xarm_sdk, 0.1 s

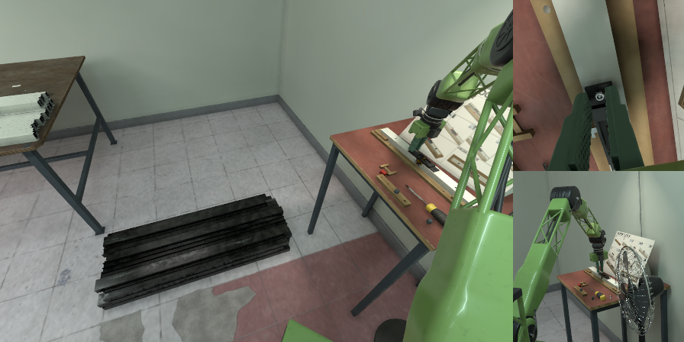R 963 -17 894, 0 0 -100, 70 -71 0, 16. Camera 13 231 1519, 63 31 -71, 44 -90 0
arm.set_servo_cartesian([963.5, -17.4, 893.5, -179.9, 0.1, 44.6])
arm.set_gripper_position(130)

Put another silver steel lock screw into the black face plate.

arm.set_servo_cartesian([943.4, -28.3, 902.5, -180.5, 1.4, 45.1])
